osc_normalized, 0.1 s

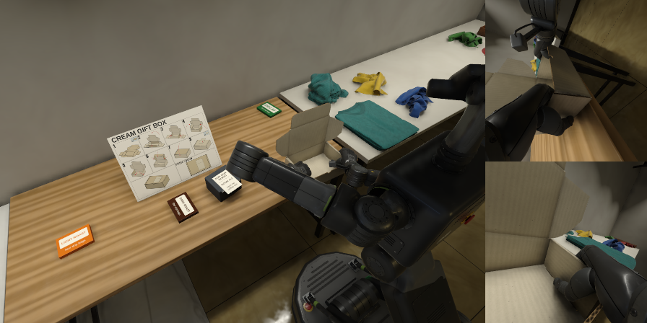R 427 -193 20, 59 -13 -80, 50 -72 48, 2, tips 26 31 123, 20 52 126, 4 43 123, -12 47 121, -27 49 109. L 428 48 27, 48 -6 -87, 4 100 -5, 6, tips 16 -38 123, 21 -58 125, 4 -59 125, -12 -61 122, -28 -62 109. Base. Camera -121 620 943, 61 -34 -72, -52 -85 -4

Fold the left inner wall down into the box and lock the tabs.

[0.000, -0.002, 0.000, 0.000, 0.000, 0.000, 1.00, 0.000, 0.000, 0.000, 0.000, 0.000, 0.000, 0.000, 0.000, 0.000, 0.000, 0.000, 0.000, 0.000, 0.000, 0.000, 0.007, -0.004, 0.005, 0.022, -0.081, -0.002, 1.00, 0.000, 0.008, 0.003, 0.000, 0.000, 0.000, 0.000, 0.000, 0.000, 0.000, 0.000, 0.000, 0.000, 0.000, 0.000, 0.000, 0.000, 0.000]
